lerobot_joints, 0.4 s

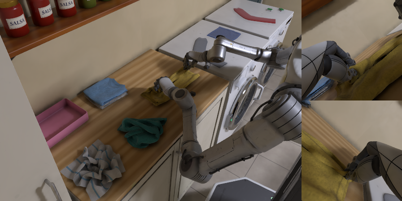R joints 14 47 -14 110 -163 58 -145, 645 -331 33, 37 -9 -93, 93 -2 37, 0, tips 17 42 135, 26 54 136, 8 55 137, -11 51 131. L joints 29 17 -55 93 -27 -40 64, 666 -67 41, 56 -27 -79, -70 35 -62, 0, tips 19 -50 133, 26 -64 137, 6 -62 136, -11 -53 131. Torso joints 767. Base. Camera 128 864 915, 41 -63 -67, -84 -54 0
{"right_j1.pos": 14.4, "right_j2.pos": 47.4, "right_j3.pos": -13.7, "right_j4.pos": 109.7, "right_j5.pos": -163.4, "right_j6.pos": 57.5, "right_j7.pos": -145.0, "right_grip.pos": 0, "right_thumb_x.pos": 17.1, "right_thumb_y.pos": 42.4, "right_thumb_z.pos": 135.1, "right_index_x.pos": 26.2, "right_index_y.pos": 53.6, "right_index_z.pos": 135.6, "right_middle_x.pos": 7.7, "right_middle_y.pos": 54.7, "right_middle_z.pos": 136.9, "right_ring_x.pos": -11.2, "right_ring_y.pos": 51.3, "right_ring_z.pos": 131.2, "left_j1.pos": 29.3, "left_j2.pos": 16.6, "left_j3.pos": -54.8, "left_j4.pos": 93.2, "left_j5.pos": -27.5, "left_j6.pos": -40.2, "left_j7.pos": 63.7, "left_grip.pos": 0, "left_thumb_x.pos": 18.6, "left_thumb_y.pos": -50.0, "left_thumb_z.pos": 132.5, "left_index_x.pos": 26.1, "left_index_y.pos": -63.8, "left_index_z.pos": 137.2, "left_middle_x.pos": 6.3, "left_middle_y.pos": -61.6, "left_middle_z.pos": 136.5, "left_ring_x.pos": -11.3, "left_ring_y.pos": -53.2, "left_ring_z.pos": 131.4, "t1.pos": 766.8, "forward.pos": 0.0, "left.pos": 0.0, "turn_left.pos": 0.0}

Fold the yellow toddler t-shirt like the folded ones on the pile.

{"right_j1.pos": 14.3, "right_j2.pos": 47.3, "right_j3.pos": -13.6, "right_j4.pos": 109.7, "right_j5.pos": -163.8, "right_j6.pos": 57.5, "right_j7.pos": -144.9, "right_grip.pos": 0, "right_thumb_x.pos": 22.8, "right_thumb_y.pos": 83.8, "right_thumb_z.pos": 112.6, "right_index_x.pos": 17.8, "right_index_y.pos": 30.1, "right_index_z.pos": 123.8, "right_middle_x.pos": 5.0, "right_middle_y.pos": 39.5, "right_middle_z.pos": 128.0, "right_ring_x.pos": -11.3, "right_ring_y.pos": 51.2, "right_ring_z.pos": 131.2, "left_j1.pos": 29.3, "left_j2.pos": 16.7, "left_j3.pos": -54.8, "left_j4.pos": 93.2, "left_j5.pos": -27.4, "left_j6.pos": -40.3, "left_j7.pos": 63.6, "left_grip.pos": 0, "left_thumb_x.pos": 22.6, "left_thumb_y.pos": -81.8, "left_thumb_z.pos": 114.5, "left_index_x.pos": 20.8, "left_index_y.pos": -36.7, "left_index_z.pos": 125.2, "left_middle_x.pos": 5.7, "left_middle_y.pos": -47.2, "left_middle_z.pos": 129.3, "left_ring_x.pos": -11.3, "left_ring_y.pos": -53.2, "left_ring_z.pos": 131.4, "t1.pos": 766.6, "forward.pos": -0.1, "left.pos": 0.0, "turn_left.pos": 0.0}
